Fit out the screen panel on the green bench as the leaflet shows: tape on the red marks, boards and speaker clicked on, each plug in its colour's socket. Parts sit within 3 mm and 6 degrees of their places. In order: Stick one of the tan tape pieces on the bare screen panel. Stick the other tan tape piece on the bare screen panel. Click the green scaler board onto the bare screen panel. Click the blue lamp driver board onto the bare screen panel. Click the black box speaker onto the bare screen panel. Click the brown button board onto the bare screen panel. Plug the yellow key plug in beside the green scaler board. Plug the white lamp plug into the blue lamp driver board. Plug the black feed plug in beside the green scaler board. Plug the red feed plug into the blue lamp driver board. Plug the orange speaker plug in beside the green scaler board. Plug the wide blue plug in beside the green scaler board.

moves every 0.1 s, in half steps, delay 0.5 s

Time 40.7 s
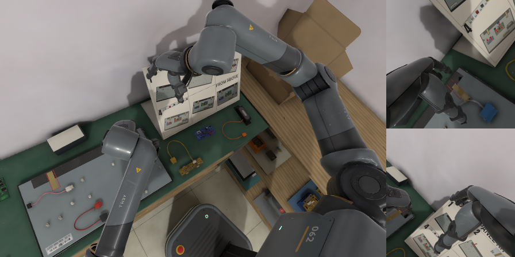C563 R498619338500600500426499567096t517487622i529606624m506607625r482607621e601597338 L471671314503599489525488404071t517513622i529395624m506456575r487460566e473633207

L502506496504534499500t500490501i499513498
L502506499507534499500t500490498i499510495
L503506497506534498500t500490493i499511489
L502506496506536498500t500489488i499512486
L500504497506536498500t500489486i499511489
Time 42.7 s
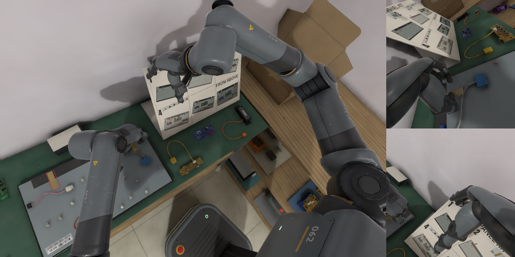C563 R498619338500600500426499567096t517487622i529606624m506607625r482607621e601597338 L474676312503600502437504423011t517473607i525437609m506456575r487459567e472631208

L497526500
L497526500
L497520500i500499500
L499514498
L500508500
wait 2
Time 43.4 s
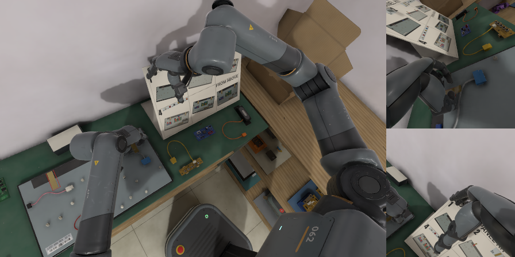C563 R498619338500600500426499567096t517487622i529606624m506607625r482607621e601597338 L473681312503600501437503423009t517471608i525437609m506456575r487459567e473632209

hold
Lt500495500i500505500
hold
Li500505500
Li500501500
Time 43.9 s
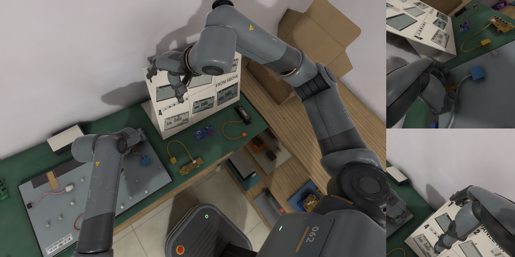C563 R498619338500600501426499567096t517487622i529606624m506607625r482607621e601597338 L473684312503600501437503422009t518471608i525436609m506456575r487459567e474633209

Lt500498500
Lt500498500i500499500
Lt500497500
Lt500496500
Lt500496500
Lt500500499i500501500
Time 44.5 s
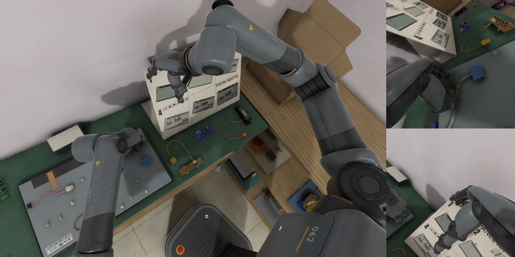C563 R498619338500600501426499567096t517487622i529606624m506607625r482607621e601597338 L473684312503600501437503422002t517467608i525440609m506456575r487459567e474633209

Lt500498498i500504498m500500499r500500499
Lt501497498i500505498m500500497r500500497
hold
Lt500496499m500500497r500500497
Lm500500497r500500497
Li500501500m500500497r500500497
Lt500496499m500500497r500500497
Lm500500497r500500497
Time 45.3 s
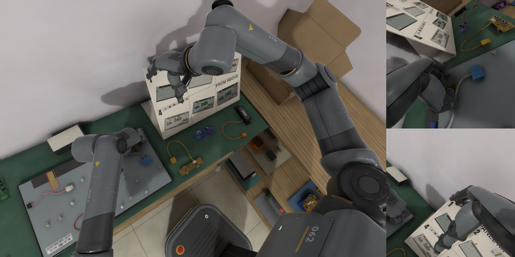C563 R498619338500600501426499567096t517487622i529606624m506607625r482607621e601597338 L473684312503600501437503422000t518465607i525445607m506456572r487459564e474633209

Li500501500m500500497r500499498
Lt501496499m500500497r500499498
Lr500499499
Lt501495499r500499499
Li500501500
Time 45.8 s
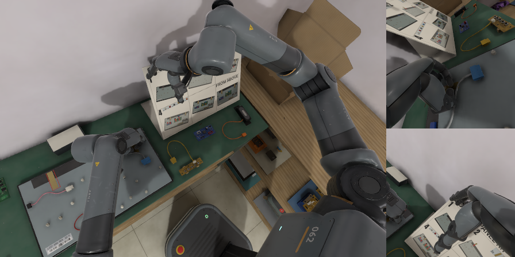C563 R498619338500600501426499567096t517487622i529606624m506607625r482607621e601597338 L473684312503600501437503422000t517464607i525446607m506456568r487459560e474633209

hold
hold
Lt500495498
hold
hold
Li500501500
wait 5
L501500502
hold
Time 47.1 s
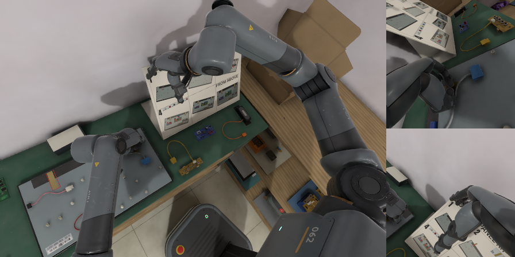C563 R498619338500600501426499567096t517487622i529606624m506607625r482607621e601597338 L472684312503600501437503422000t517463607i524448607m506456565r487458558e474633208

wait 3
Lt500500499i500496501m500500503r500501503
Lt500506500i501491501m500501507r500502507
Lt500508500i501489501m500501508r500502508
Lt500508501i501492501m500500506
Lt500506501m500499504r500500503
R499500498 L497500497t500505501
hold
L497498503
L495492510498500501500
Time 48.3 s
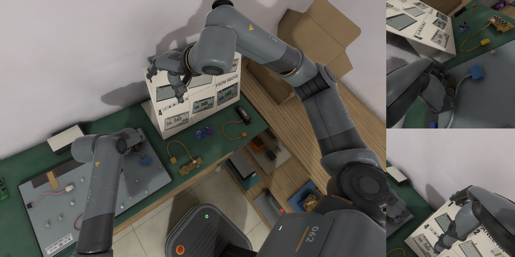C563 R498619339500600500426499567096t517487622i529606624m506607625r482607621e602597338 L473684312503600501437503423004t517468607i525439608m506457572r487460565e474633209

L491490521498502504500
L486494530497502505500t500498500
L483498536497500505500
L485500531498500504500
L488500520498500504500
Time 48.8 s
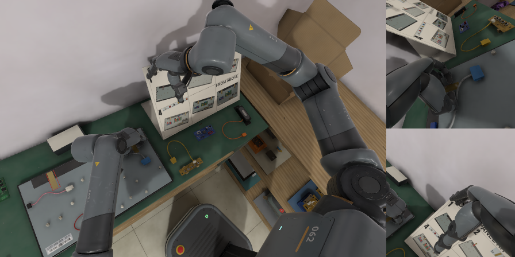C563 R498619338500600500426499567096t517487622i529606624m506607625r482607621e601597338 L472683312503600501437502422011t517473608i525437609m506456575r487460567e474632210

R502498499 L494500508500500503500
hold
hold
hold
L499506498
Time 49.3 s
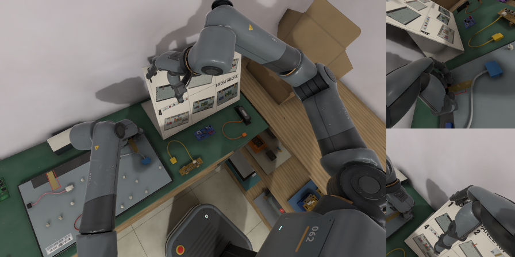C563 R498619339500600500426499567096t517487622i529606624m506607625r482607621e601597338 L468682320499600498436498423009t517472608i525437609m506456575r487460567e477627220

L497512497
L497510497
hold
hold
Lt500499500
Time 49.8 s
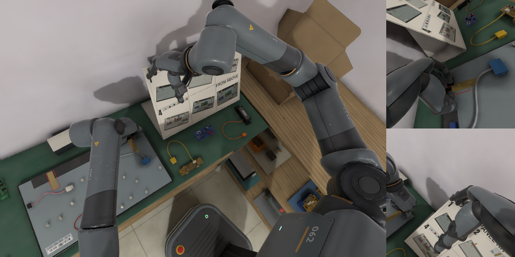C563 R498619338500600500426499567096t517487622i529606624m506607625r482607621e601597338 L468682321498600498436498423009t517472608i525437609m506456575r487460567e477627220

hold
hold
Lt500496500i500505500
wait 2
L499504498t500497500i500499500
Li500499500
Lt500498500
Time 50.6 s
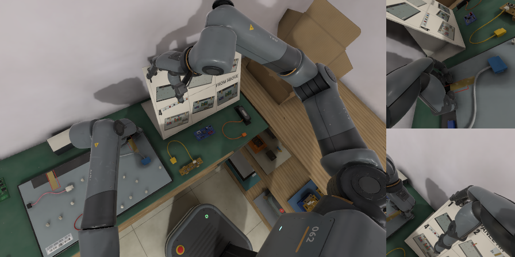C563 R498619338500600501426499567096t517487622i529606624m506607625r482607621e601597338 L467684320498600499436498423008t517471608i525437609m506456575r487460567e477628220

Lt500497500
Lt500497500
Lt500496500
Lt500501500
Lt500499499i500503499m500500499r500500499
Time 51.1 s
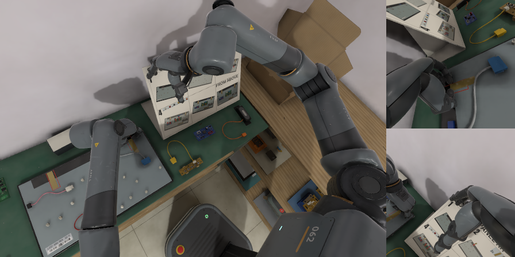C563 R498618338500600501426499567096t517487622i529606624m506607625r482607621e601597338 L467684320498600499436498423002t517465608i525438609m506456575r487460567e477628220

Lt501497497i500506497m500500497r500500497
Lt501495497
Lm500500497r500500497
Li500503499m500500497r500500497
L503502500m500500497r500500497
L504502502t500496499m500500497r500500497
Li500501500m500500497r500500497
Lm500500497
Lt501496499i500502500m500500497r500499497
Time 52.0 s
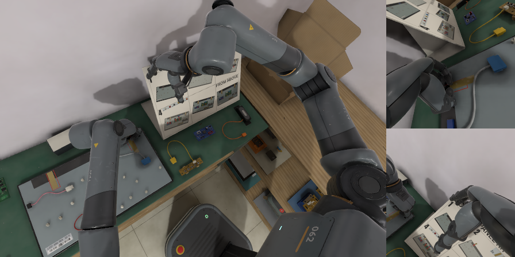C563 R498619338500600501426499567096t517487622i529606624m506607625r482607621e601597338 L467684320498600498436498423000t518463606i525443606m506456572r487460563e477628220

Lm500500497
Lt501495499m500500497
Lm500499498r500499499
L501500502i500501500r500499499
L504500505t501495499r500499499
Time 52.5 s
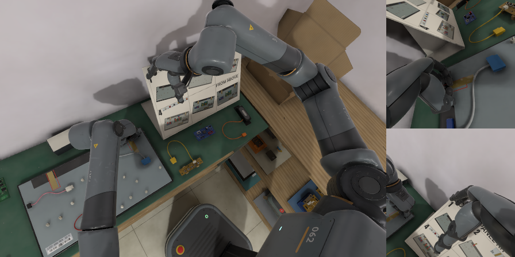C563 R498618338500600501426499567096t517487622i529606624m506607625r482607621e601597338 L467684320498600498436498423000t517463606i525445606m506456567r487460559e477628220

hold
Li500501500
Lt500495498
L501500502i500501500
Lt500494498
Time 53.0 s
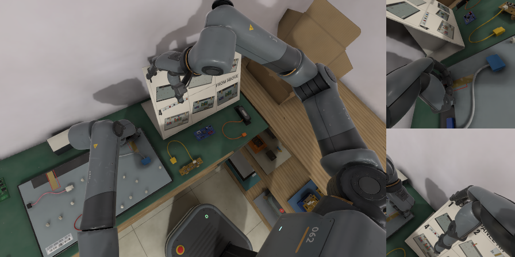C563 R498619338500600501426499567096t517487622i529606624m506607625r482607621e601597338 L466684319498600498436497423000t518461606i525447606m506455564r486458556e477628220

Li500501500
L503500503
hold
Li500502499
Lt501495498
L503498503
Li500501500
L503496503
Li500502500
Lt501494498i500502499
hold
Li500502499
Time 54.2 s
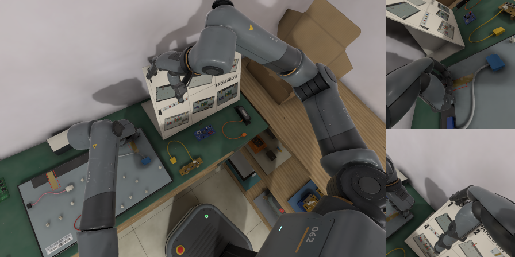C563 R498619338500600501426499567096t517487622i529606624m506607625r482607621e601597338 L466684319498600498436497423000t518460607i524448607m506455564r486457556e477628220

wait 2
Li500503499
L503496503
Lt501494497
L503496503m500500499
Lt500498499i500499500m500501500
Lt500499500m500501502r500500502
Lm500501504r500501503
Lr500501504
Lm500500503
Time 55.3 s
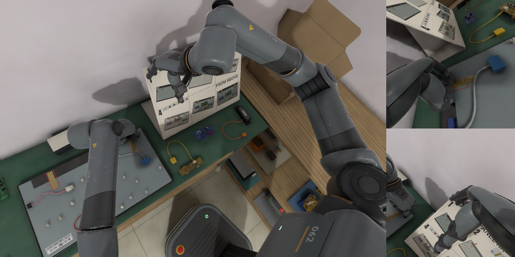C563 R498619338500600500426499567096t517487622i529606624m506607625r482607621e602597338 L466683320498600499436498423000t517458607i524448608m506455563r486457556e477628220

L500486497500498500500t500501500i500499500m500500502r500501502
L502470499t500509501i501492501m500500505r500501504
L502466496507488499500t500516501i501486501m500500506r500501505
L505470493514476498500t500516500i501486501m500500506r500501505
L505476488516468497500
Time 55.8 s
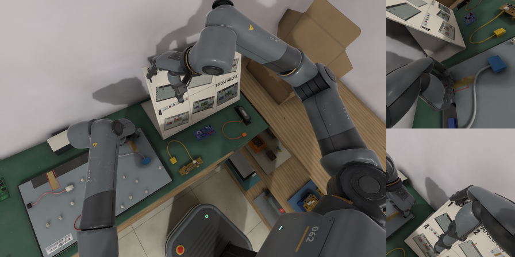C563 R498619338500600500426499567096t517487622i529606624m506607625r482607621e602597338 L466683320498600498436498423000t517459607i525447608m506456567r487458560e477628220

L505478488516466497500r500500502
L507482489517466496500
L508484491519468497500
L507484489517468499500
L507482489516468497500
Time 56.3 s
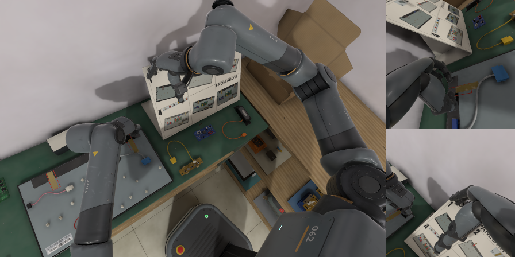C563 R498619338500600500426499567096t517487622i529606624m506607625r482607621e601597338 L467675319498600506450504414015t517475608i526432609m506456574r487460566e473631210

L506484492513474497500
L503490495512480498500
L502496496507488499500
hold
hold
